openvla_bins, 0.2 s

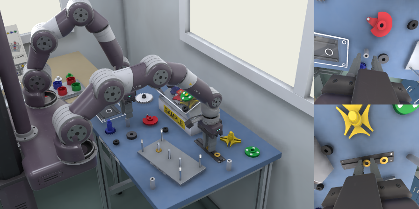R 204 163 1544, 4 84 54, 50 45 -74, 23. L -129 36 1680, 5 84 54, 51 44 -74, 34. Base. Camera 998, -4 -84 -54

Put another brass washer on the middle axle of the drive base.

128 126 127 128 128 128 51 128 128 128 127 129 128 92 128 128 128
